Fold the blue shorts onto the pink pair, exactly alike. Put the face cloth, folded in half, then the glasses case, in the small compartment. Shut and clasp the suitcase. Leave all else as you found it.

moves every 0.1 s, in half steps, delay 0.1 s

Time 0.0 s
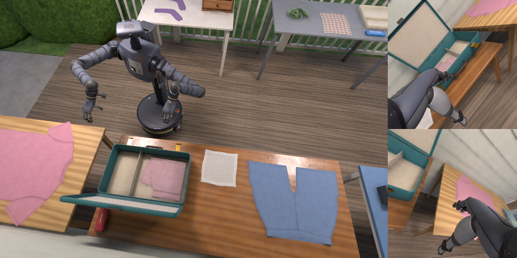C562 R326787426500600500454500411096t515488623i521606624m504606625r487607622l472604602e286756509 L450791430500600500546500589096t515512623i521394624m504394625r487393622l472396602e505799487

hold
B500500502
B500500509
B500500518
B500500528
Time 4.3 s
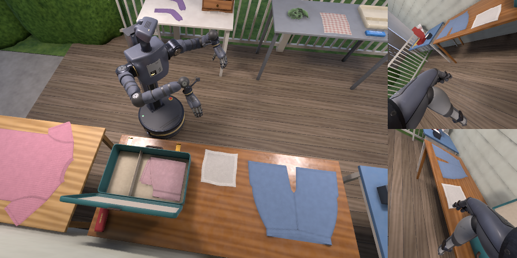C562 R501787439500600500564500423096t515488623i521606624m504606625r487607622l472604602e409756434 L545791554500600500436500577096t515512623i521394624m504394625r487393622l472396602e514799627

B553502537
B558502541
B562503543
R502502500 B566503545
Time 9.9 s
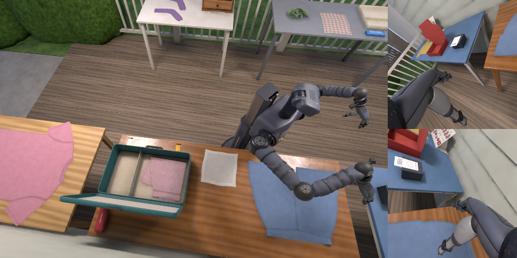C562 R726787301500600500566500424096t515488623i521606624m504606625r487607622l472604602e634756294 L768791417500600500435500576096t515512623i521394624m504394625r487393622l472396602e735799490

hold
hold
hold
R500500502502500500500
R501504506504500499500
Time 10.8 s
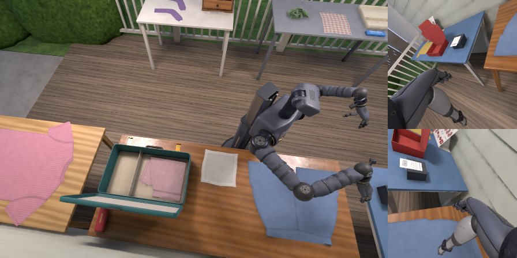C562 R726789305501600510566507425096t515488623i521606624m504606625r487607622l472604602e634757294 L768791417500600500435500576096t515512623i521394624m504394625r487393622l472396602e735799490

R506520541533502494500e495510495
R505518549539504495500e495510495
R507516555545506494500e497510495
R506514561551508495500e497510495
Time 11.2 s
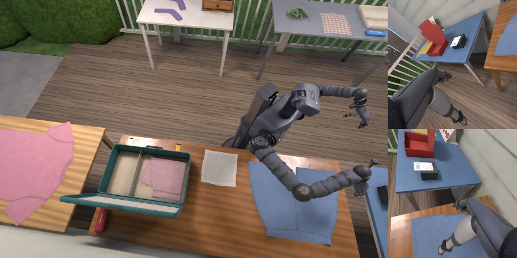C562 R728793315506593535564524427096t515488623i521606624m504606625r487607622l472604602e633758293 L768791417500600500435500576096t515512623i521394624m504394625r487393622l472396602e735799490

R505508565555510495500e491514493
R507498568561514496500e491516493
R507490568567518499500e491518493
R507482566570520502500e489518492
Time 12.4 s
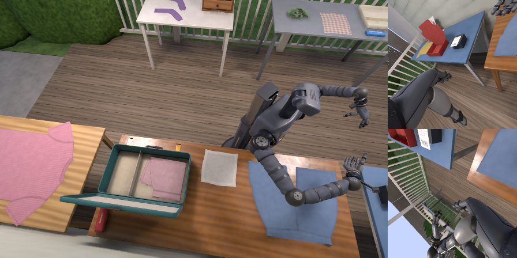C562 R740770345553468578530594518096t515488623i521606624m504606625r487607622l472604602e627769289 L768791417500600500435500576096t515512623i521394624m504394625r487393622l472396602e735798490

R542458427599546532500e489520494
R543472405600548534500e487516494
R543486381604552534500e487512494
R538502358606558537500e488514496
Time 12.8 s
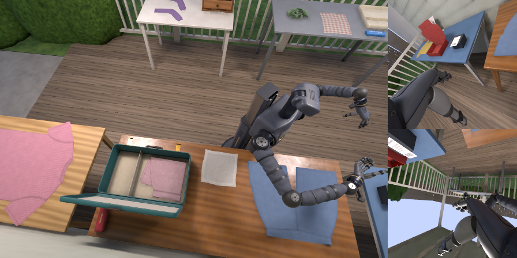C562 R750762325583447519526566571096t515488623i521606624m504606625r487607622l472604602e625772288 L768791417500600500435500576096t515512623i521394624m504394625r487393622l472396602e735798490

R526518338604562534500e487514494
R508536325603564532500
R488562321599566532500
R468568324593566527500
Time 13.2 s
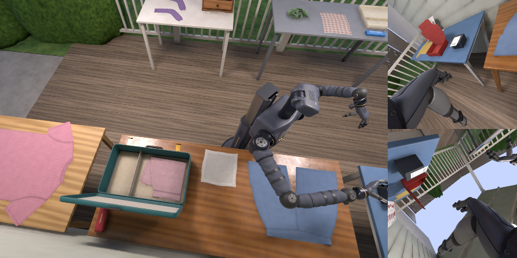C562 R754769286584484448554511584096t515488623i521606624m504606625r487607622l472604602e622775287 L768791417500600500435500576096t515512623i521394624m504394625r487393622l472396602e735799490

R447586341589564526500e480518495
R434592362585560526500e482514496
R425598387581554525500e480512495
R421598411576548522500
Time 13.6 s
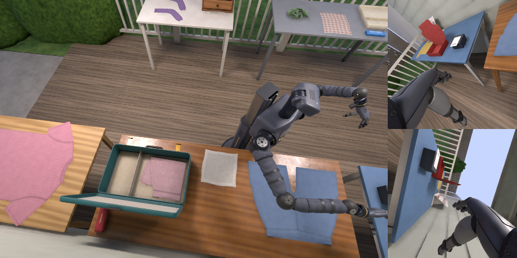C562 R741790253550543425586481547096t515488623i521606624m504606625r487607622l472604602e618777286 L768791417500600500435500576096t515512623i521394624m504394625r487393622l472396602e735798490

R420588435572544520500
R423578457566538519500
R427568474560534518500
R433560487556528516500
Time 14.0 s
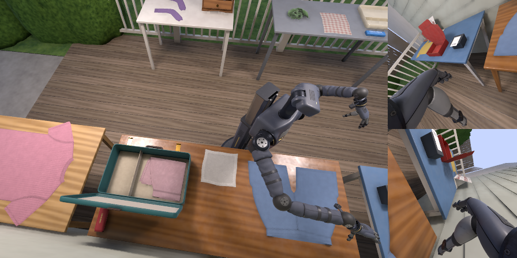C562 R723810241520583448598481506096t515488623i521606624m504606625r487607622l472604602e614780285 L768791417500600500435500576096t515512623i521394624m504394625r487393622l472396602e735799490

R442550496551524513500
R449538501545520510500
R457530506539516509500
R466522510533514509500
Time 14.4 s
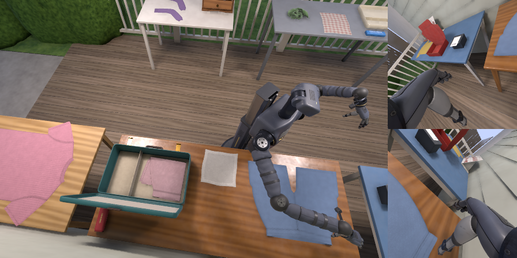C562 R710821242505598480598491484096t515488623i521606624m504606625r487607622l472604602e611782284 L768791417500600500435500576096t515512623i521394624m504394625r487393622l472396602e735799490

R475516509527510506500
R481510507520508505500e494496499
R485506504512506504500
R494500501506502501500
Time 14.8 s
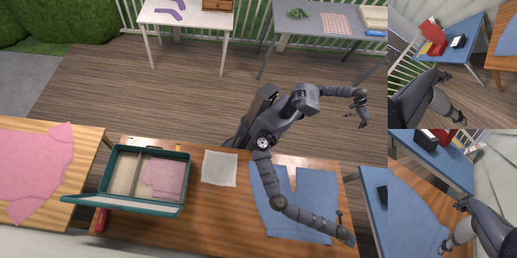C562 R705825244500600498597500476096t515488623i521606624m504606625r487607622l472604602e610782284 L768791417500600500435500576096t515512623i521394624m504394625r487393622l472396602e735799490

R498500500
hold
hold
hold
Le503510490
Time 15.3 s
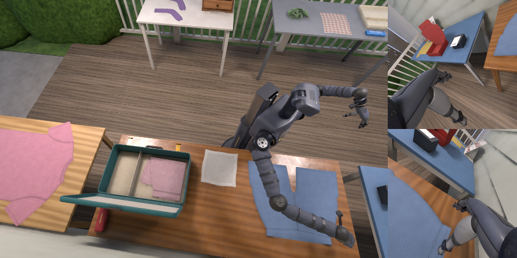C562 R704825244500600500597500476096t515488623i521606624m504606625r487607622l472604602e610782284 L768791417500600500435500576096t515512623i521394624m504394625r487393622l472396602e735799490

Le509520479
Le509524475
Le510524473
Le510524471
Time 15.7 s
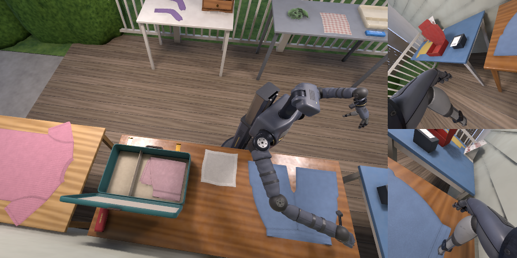C562 R704825244500600500597500476096t515488623i521606624m504606625r487607622l472604602e610782284 L768791417500600500435500576096t515512623i521394624m504394625r487393622l472396602e736802487

Rt500506501i500494501m500493500r500493500l500495503 L498500498500502500500t500494501i500506501m500507500r500507500l500505503e510520473
Rt500512501i500488501m500488500r500488500l500491505 L497500492500508500500t500489501i500512501m500512500r500512500l500509505
Rt500512501i500487501m500488500r500488500 L496500483500514500500t500488501i500513501m500512500r500512500
R498500500t500513500i500488500m500488500r500488500l501490504 L495500477500520500500t500487500i500512500m500512500r500512500l501510504
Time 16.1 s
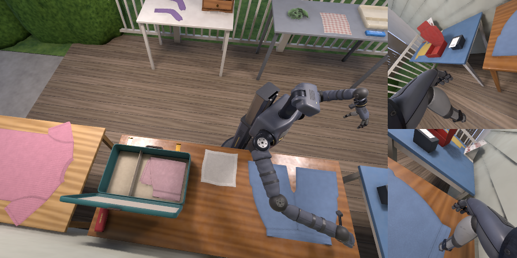C562 R704825244500600500597500476086t515496624i521596626m504598625r488598622l472598606e610782284 L767791416500600500438500578086t515504624i521404626m504403625r487402622l472402606e738806482

R498502500t500512500i500489500m500488500r500488500l501490503 L492502471500526500500t500488500i500511500m500512500r500512500l501510503
Rt500511500i500490500m500488500r500489500l501491502 L492504467500528500500t500492500i500504500m500507500r500507500
R500502498t500509500i500497500m500498500r500494500l500494501 L493506465500530500500t500491500i500504500r500506500l500506501
R500502498t500501500i500499500m500499500r500499500l500498500 L491506464498532500500t500499500i500501500m500502500r500502500l500502500
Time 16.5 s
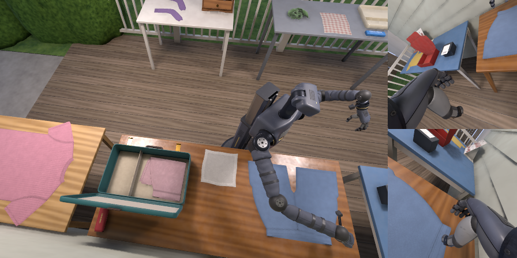C562 R704825244500600500597500476058t515510624i521583626m504583625r488584622l473586609e610782284 L766792410500600501454499589062t515491624i521414626m504414625r488414622l473413609e740803481

R500502500t500506500i500496500m500498500r500499500l500498500 L491508464498532500500t500497500i500504500m500504500r500504500l500503500
R500502500t501517498i500489499m500493499l500499500 L491508464500530500500t500492500i500504500m500503500
R498504498t500501500i500499500m500499500 L491510464500530500500t500499500i500501500l500501500
R498504498t500495500m500499500 L491512462498530500500t500493500i500504500m500503500
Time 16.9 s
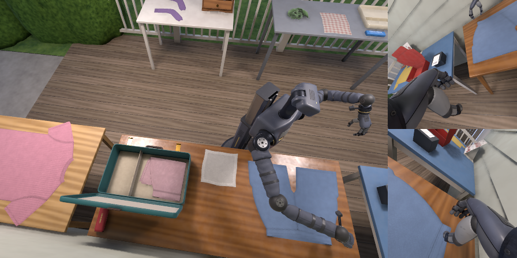C562 R704826244500600500597500476042t516521624i521576625m504580625r488583622l473584609e610782284 L764794402500600501476499597052t515485624i521418626m504418625r488418622l473416609e742799480

R500504498m500501500 L491514462498530500500t500503500i500501500m500501500
R500504498 L491514462500530500500
R500504500 L491514462500532500500i500499500
R498504500 L489514462498532500500
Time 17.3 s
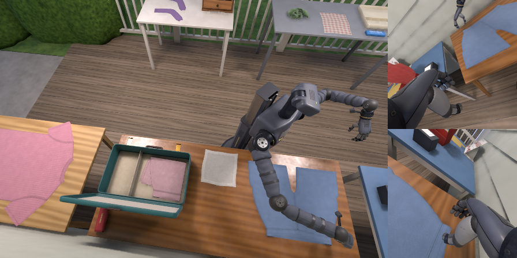C562 R704827244500600500597500476053t515513624i521581626m504581625r488582622l473584609e610783284 L762797394500600501499499600052t515486625i521420626m504419625r488418622l473416609e745795479

R498506498 L489516462498530500500t500501500
L491518462500530502500
R500504498 L491520462500530500500
R500506498 L489520462500530500500
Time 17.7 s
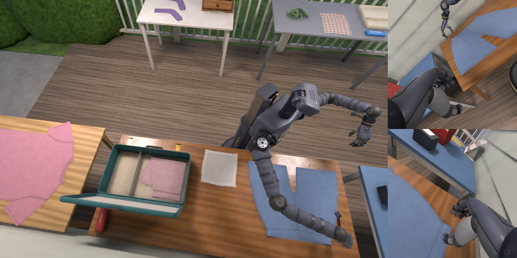C562 R704828243500600500597500476054t515513624i521581626m504581625r488582622l473584609e610783284 L760801385500600500523500597053t515487624i521419626m504419625r488418622l473416609e749796471

R500506500 L489520462500530500500
R500506500 L489520462498532500500
R498506498 L489520462500532500500
R498506498 L489522462500530500500
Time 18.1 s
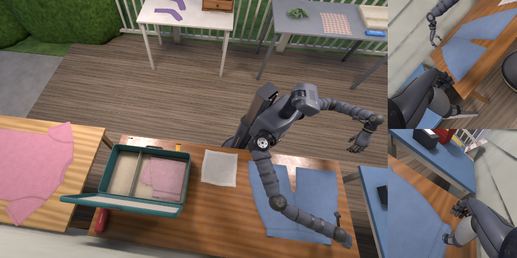C562 R704829243500600500597500476054t515513624i521581626m504581625r488582622l473584609e610784284 L758805377500600500545500589053t515487624i521419626m504419625r488418622l473416609e751801460

R500506498 L489522462500530500500
R500506498 L489522462500530500500
R500504500 L489522460498530500500e504506454
R498506500 L487524462500530500500e506498458
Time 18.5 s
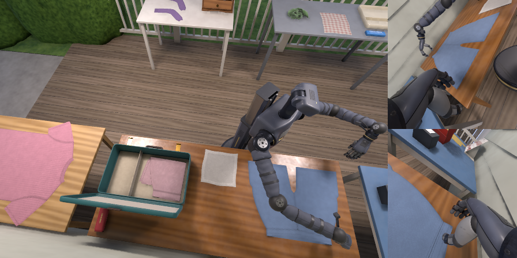C562 R704830242500600500597500476054t515513624i521581626m504581625r488582622l473584609e611785284 L755810369500600500564500577053t515487624i521419626m504419625r488418622l473416609e753804448

R498506498 L487524462500530500500e507490461
R498506498 L489524462500530500500e506492458
R500506498 L489524460498532500500e502496454
R500508498 L489524460498532500500e502492454
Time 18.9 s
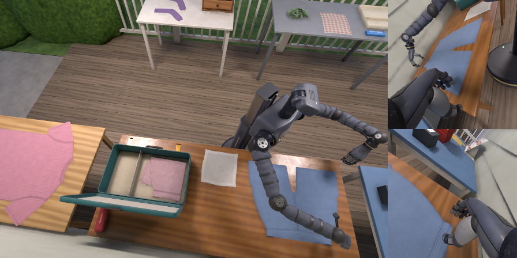C562 R704832242500600500597500476054t515513624i521581626m504581625r488582622l473584609e611785284 L753815360500600500580500560053t515487624i521419626m504419625r488418622l473416609e754803439

R500508498 L489526462500530500500e502490454
R498508500 L487528462500530500500e499494451
R498508498 L487532460500530500500e498490453
R498508498 L487536460500530500500e497490451
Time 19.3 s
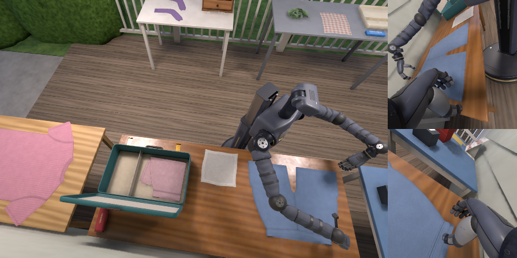C562 R704833242500600500597500476054t515513624i521581626m504581625r488582622l473584609e611786285 L750821352499600500592500540053t515487624i521419626m504419625r488418622l473416609e754801429

R500510498 L489538460500530500500
R498510498 L487540460498532500500e489496446
R498510498 L487540462498530498500e491488450
R498508498 L489538464500526498500e488488452
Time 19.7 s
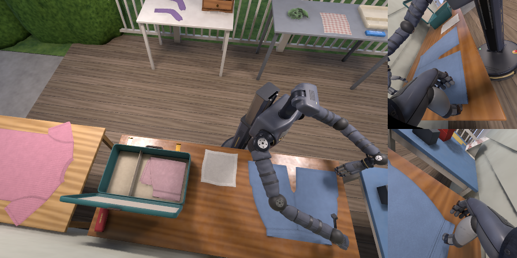C562 R703836241500600500597500476054t515513624i521581626m504581625r488582622l473584609e611787285 L748830343499600500599501517053t515487624i521419626m504419625r488418622l473416609e752800417

R500506498 L490534468500522500500e484498453
R500506500 L491528477500518500500
R500504500 L494518485500514500500
R498502500
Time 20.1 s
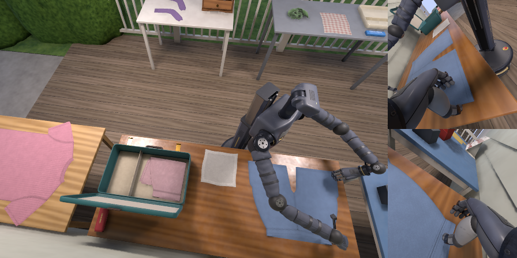C562 R703837241500600500597500476054t515513624i521581626m504581625r488582622l473584609e611788285 L746837337500600500600500501053t515487624i521419626m504419625r488418622l473416609e749799407

L498502498
L500500500
hold
R500502500 L500502500
R500506500 L500506500
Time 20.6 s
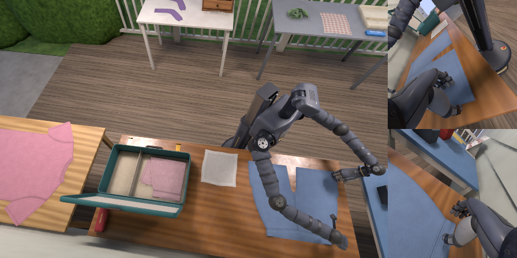C562 R703837241500600500597500476054t515513624i521581626m504581625r488582622l473584609e611788285 L745837336500600500600500500053t515487624i521419626m504419625r488418622l473416609e749799406

R502512498 L500512500
R504516499 L498516500500500502500
R506520499 L498520500
R506524499 L498522502499500504500
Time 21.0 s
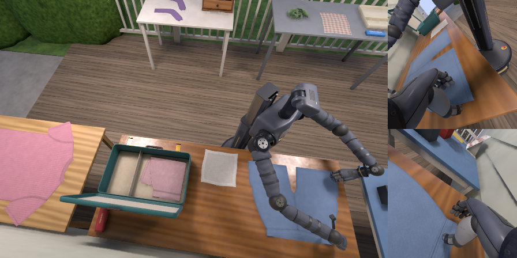C562 R704840240500600500597500476054t515513624i521581626m504581625r488582622l473584609e612789286 L745840336499600500600501500053t515487624i521419626m504419625r488418622l473416609e748800406

R506524499 L500524502
R504522499 L500522500500500502500
R504520499 L498520500500500502500
R504516499 L498516500
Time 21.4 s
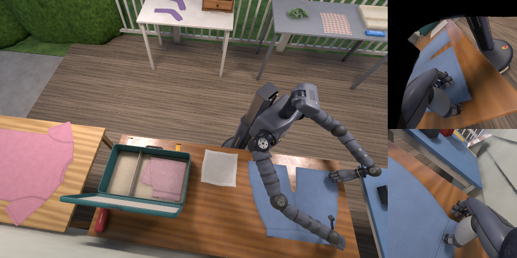C562 R705845240500600500597500476054t515513624i521581626m504581625r488582622l473584609e615791287 L745845336497600500600503500053t515487624i521419626m504419625r488418622l473416609e747802406

R502510500 L500510500
R500506500t500501500 L500504500
hold
L500504500502500502500
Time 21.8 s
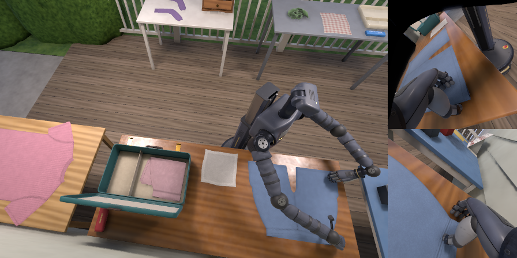C562 R705846240500600500597500476055t515511624i521581626m504581625r488582622l473584609e616792288 L745847336497600500600503500054t515487624i521419626m504419625r488418622l473416609e747803405

hold
Rt500502501
Rt500506501i500495500m500496501r500495500l500496500 Lt500495500i500505500m500505500r500505500l500504500
R498506500t500505500 L498504500
Ri500495500m500495500r500495500l500496500 Li500505500m500505500r500505500l500504500
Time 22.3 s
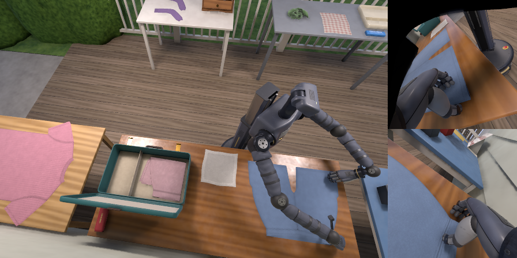C562 R705846240500600500597500476054t515512625i521581626m504580625r488581622l473583609e616792288 L745847336496600500600504500053t515488624i521420626m504419625r488419622l473417609e747803405

R498506500i500494500m500494500r500495500l500496500 L498504500t500495500i500506500m500505500r500505500l500504500
R498506500t500505500i500494500m500494500r500495500l500496500 L498504500i500506500m500505500r500505500l500504500
R496506499i500494500m500495500r500495500l500496500 L498504500t500495500i500506500m500505500r500505500l500504500
Rt500505500i500494500m500494500r500495500l500496500 L496504499t500495500i500506500m500505500r500505500l500504500
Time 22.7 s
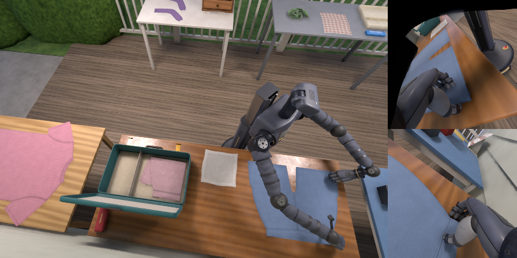C562 R705846240500600500597500476045t515513624i521573626m504573626r488575622l473577609e616792287 L744847336496600500600504500043t515484625i521427626m504426625r488426622l473423609e747803405

Rt500506500i500494500m500494500r500495500l500496500 Lt500495500i500507500m500505500r500505500l500504500
R498506500t500506500i500494500m500494500r500495500l500496500 L498504500t500494500i500507500m500505500r500505500l500504500
R496506499t500506500i500494500m500494500r500495500l500495500 Lt500494500i500507500m500505500r500505500l500505500
Rt500507500i500494500m500494500r500495500l500495500 L498504502t500494500i500508500m500505500r500505500l500505500
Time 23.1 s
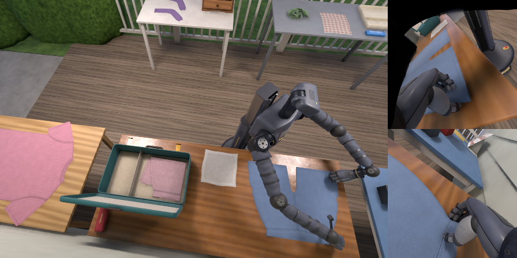C562 R704846240500600500597500476035t515516625i521566626m504566626r488568622l472573609e615792287 L743846336496600500600504500033t515480625i521433626m504431626r488432622l472428609e747803405

R498506500t500507500i500493500m500494500r500495500l500495500 Lt500494500i500508499m500505500r500505500l500505500
R498506500t500508500i500493500m500494500r500495500l500495500 L500504500t500494500i500509499m500506500r500505500l500505500
R498506500t500509499i500493499m500494499r500495500l500495500 L500504500t500493500i500509499m500506500r500505500l500505500
R498506500t500509499i500493499m500494499r500495500l500494500 Lt500493500i500508499m500506500r500505500l500506500
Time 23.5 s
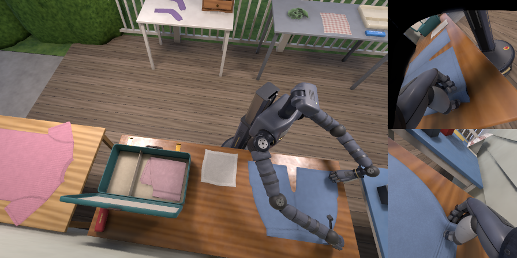C562 R704846240500600500597500476024t515520625i521559626m504559626r488562622l472567609e614792287 L743846336496600500600504500021t514474625i521440626m504437626r488438622l472434609e747803406

R496506497t500509499i500493499m500494499r500495500l500494500 L500506502t501493500i500508499m500506500r500505500l500506500
R496506497t500508500m500495500r500494500l500494500 L498504502t501493499i500508498m500506499r500505500l500506500
Rt500508499i500495499m500495500r500494500l500494500 Lt501492499i500508498m500506499r500505500l500506500
R498506500t499506499i500495499m500495500r500494500l500494500 Lt500492499i500507498m500506499r500505500l500506500
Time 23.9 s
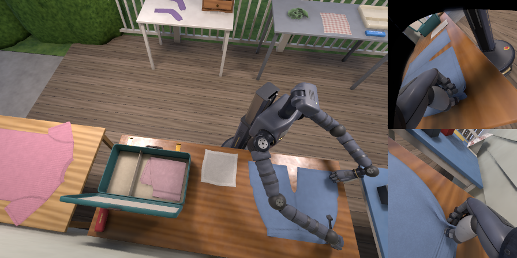C562 R703846240500600500597500476011t516526625i521551625m504552625r488556622l472559609e613792287 L742846336496600500600504500007t515468625i521447626m504444626r488444622l472441609e747804406

Rt500507499i500497500m500499500r500493500l500493500 L502504500i500503499m500505500r500506500l501506500
Rt501520495i499492497m500497498l501493500 Lt500498499i500501499m500505500r500506500l501506500
Rt503534487i498485493m501493496 Lt501496499i499502500m500503500
R500506498t504540482i497481491m501490495 Lt502484495i499508497m500503498
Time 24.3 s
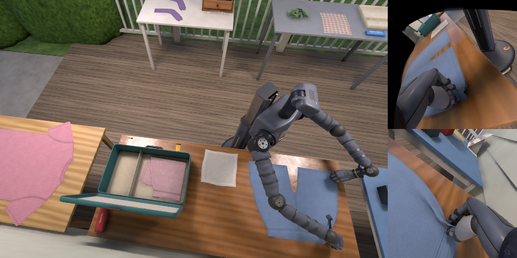C562 R703846241500600500597500476004t516530625i521548625m504549625r487548622l472551610e613792287 L742846336496600500600504500002t514466625i522448626m504449626r487451622l472448610e747804406

Rm501489495 Lt504471489i498515494m501506496
Lt506460480i498521490m501509494
Rt504538482i497481490m500488494
Rt504539482i497480490 Lm500510494
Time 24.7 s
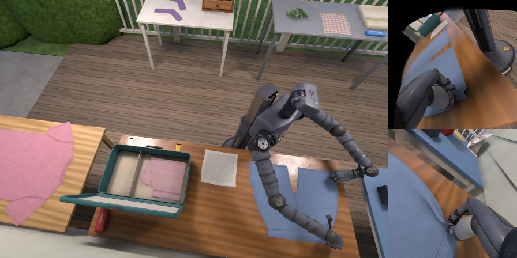C562 R703846241500600500597500476001t516533624i522548625m506549626r488547622l473549610e613792287 L742846336496600500600504500000t514463625i520448626m505449626r488453622l473451610e747804406

Rm501487493
Ri497479489m503489494
Rt504538481 Li498522490
hold
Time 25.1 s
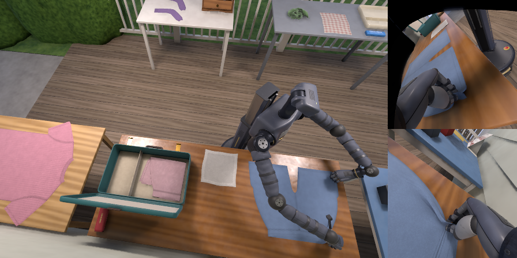C562 R703846241500600500597500476000t516534625i521549625m503548626r488547622l473549610e613792287 L742846336496600500600504500000t514463625i521448626m503449625r488453622l473451610e747804406

hold
R500498500 L502494502500500498500
R498492500500500498500 L500482502
R496482499 L498466502500500498500
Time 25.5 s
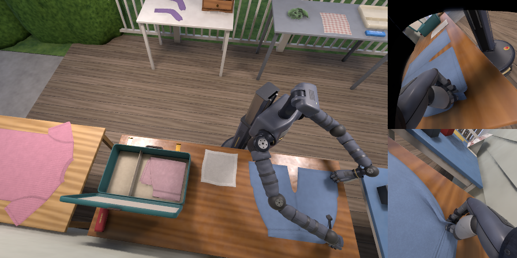C562 R703846241500600500597500476000t517534625i521550625m506549626r488547622l473549610e613792287 L742846336496600500600504500000t514463625i522449626m503449625r488453622l473451610e747804406

R494472499499500496500e483484492 L492452501
R492464501499500496500 L488446502499500496500
R490466501501500496500 L486444502e515470508
R488468500501500496500 L481446504501500496500e517464508
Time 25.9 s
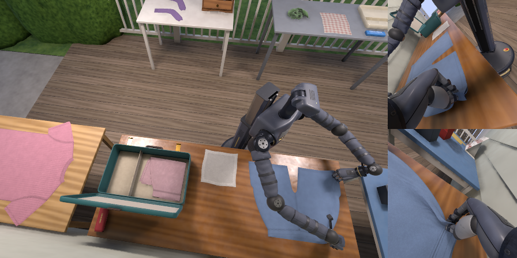C562 R702841241503600499597497476000t517535625i521549625m506549626r488547622l473549610e609790285 L741837337498600500600502500000t514463625i522449626m503449625r488453622l473451610e748801407

R484468500499500494500 L477446503e511472506
R482468502 L471448504500500498500e508480503
R479470503501500496500 L467450504499500496500e511470506
R479472503501500496500 L465454505e512468504
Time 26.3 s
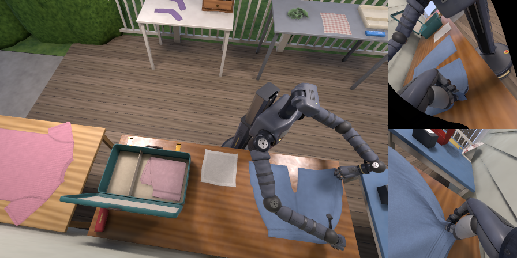C562 R699834241506600499597494476000t517535625i521549625m506549626r488547622l473549610e603788284 L736825337500600500600500500000t514463625i522449626m503449625r488453622l473451610e751795408

R477474503499500496500 L463456507500500498500e508474503
R475476503499500496500 L459458506500500498500
R471476502501500496500 L457458504500500498500
R471478504501498496500 L455462504500500498500
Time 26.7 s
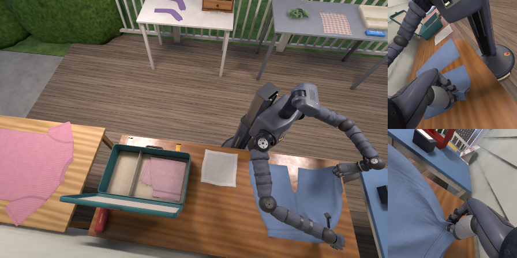C562 R694828241509600498596491475000t517535625i521550625m506549626r488547622l473549610e596786283 L728815338503600500600497500000t514463625i522449626m503449625r488453622l473451610e753789409

R471480504501498496500 L453464506500500498500
R471482504501500496500 L451466507498500498500
R469480504499500496500 L449468507498500498500
R469482504499500496500m499487493 L449472507501500496500
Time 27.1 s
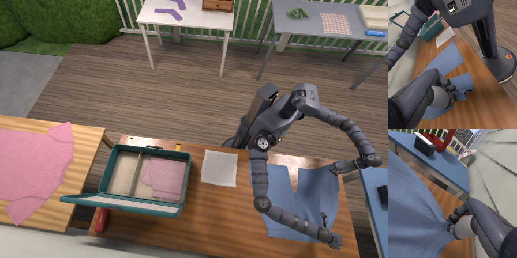C562 R688824242512599499596488476000t517535625i521550625m506549626r488547622l473549610e588786283 L718807339505600499600495500000t514463625i522449626m503449625r488453622l473451610e753787407

R467486504501500496500 L449474507
R467488504501500496500 L447476507500500498500
R467486504 L445478507
R467488506500500498500 L445480507500500498500
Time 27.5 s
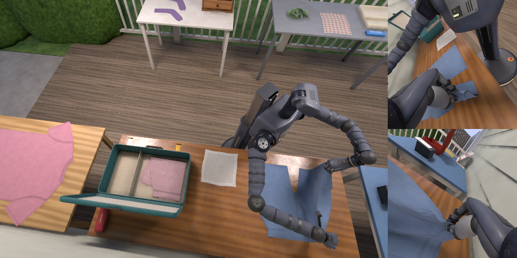C562 R681821243515599498596484476000t517535625i521549625m506549627r488547622l473549610e580785283 L706802341508600499600492500000t514463625i522449626m503449625r488453622l473451610e752784404

R467490506501500496500 L444482509498500498500e494484483
R465492503501500496500 L444486509498500498500
R465492503499500496500 L442488508500500498500
R465492505 L443488506500500498500
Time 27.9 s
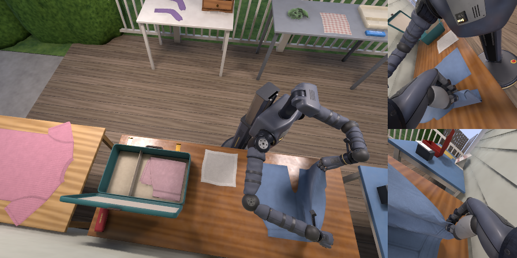C562 R674818244518598498595482476000t517535625i521550625m506549627r488547622l473549610e572784285 L694798343510600499600490500000t514463625i522449626m503449625r488453622l473451610e750782400

R465494505501500496500 L443488506500500498500
R465496505 L442492508500500498500
R465498503501500496500 L440498508498500498500
R465498503 L440500508498500498500
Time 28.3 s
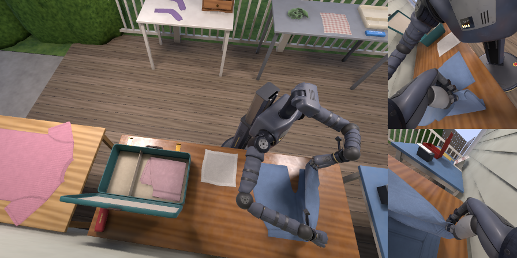C562 R667817245520598497595480475000t517535624i521550625m506549627r488547622l473549610e564784287 L682796344511599499599489500000t514463625i522449626m503449625r488453622l473451610e747780394

R463500505498498498500 L443500506500500498500
R467500506499498496500 L447500507500500498500
R471500504 L453500508500500498500
R477500503500500498500 L463502507
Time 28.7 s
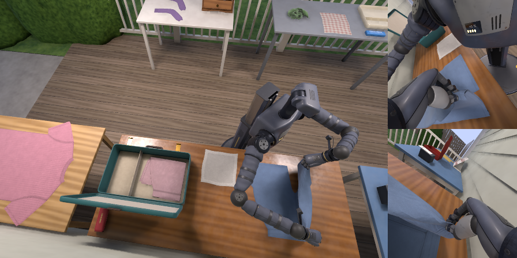C562 R659817246523597497594477476000t517535624i521550625m506549627r488547622l473549610e556783290 L669796345513599498599487500000t514463625i522449626m503449625r488453622l473451610e742778387

R484500502 L473502504
L486500502498500500500
hold
R498500500
